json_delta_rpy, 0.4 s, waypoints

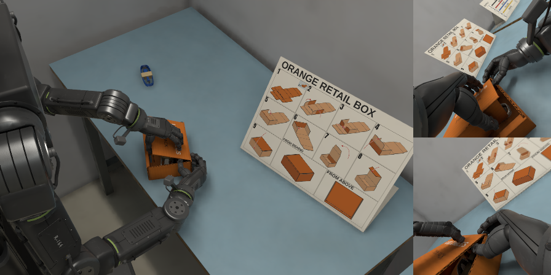R 440 14 859, 6 98 -17, 100 -7 -5, 21, tips 14 22 105, 17 56 105, 3 57 105, -10 57 102, -23 58 92. L 388 53 885, 11 -4 -99, -94 32 -12, 68, tips 12 1 105, 17 -80 105, 3 -80 105, -11 -81 102, -23 -81 90. Base. Camera 161 -747 1878, 27 60 -75, 91 -41 0

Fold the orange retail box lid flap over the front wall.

{"right": {"position": {"x": -0.8, "y": 0.0, "z": -4.9}, "rotation": {"roll": 0.0, "pitch": -0.3, "yaw": 0.0}, "grip": 0.07, "thumb": {"thumb_x": -17.0, "thumb_y": 2.1, "thumb_z": -2.9}, "index": {"index_x": -0.4, "index_y": 0.3, "index_z": -0.1}, "middle": {"middle_x": 0.0, "middle_y": -3.9, "middle_z": -2.0}, "ring": {"ring_x": -1.0, "ring_y": -1.0, "ring_z": -1.0}, "little": {"little_x": 0.1, "little_y": 0.3, "little_z": 0.0}}, "left": {"position": {"x": -18.9, "y": 4.7, "z": -2.2}, "rotation": {"roll": -2.3, "pitch": -6.4, "yaw": 0.1}, "grip": 0.78, "thumb": {"thumb_x": 1.4, "thumb_y": -4.9, "thumb_z": 0.7}, "index": {"index_x": -0.1, "index_y": 0.1, "index_z": 0.0}, "middle": {"middle_x": 0.0, "middle_y": -0.1, "middle_z": 0.0}, "ring": {"ring_x": 0.0, "ring_y": -0.1, "ring_z": 0.0}, "little": {"little_x": 0.2, "little_y": 0.2, "little_z": -0.3}}, "base": {"forward": 0.0, "left": 0.1, "turn_left": 0.0}}
